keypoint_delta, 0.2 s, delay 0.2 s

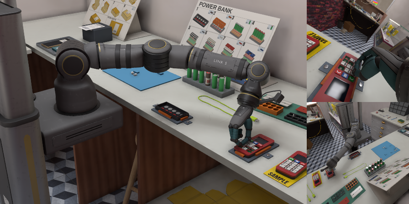R 256 623 999, 15 96 -23, -83 0 -56, 0, tips 15 34 89, 17 42 91, 6 36 56. Base. Camera 640, 0 44 90, 100 0 0

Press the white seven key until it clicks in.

R500504500499500500499500500t501508497i501493496m500501497 B500500500
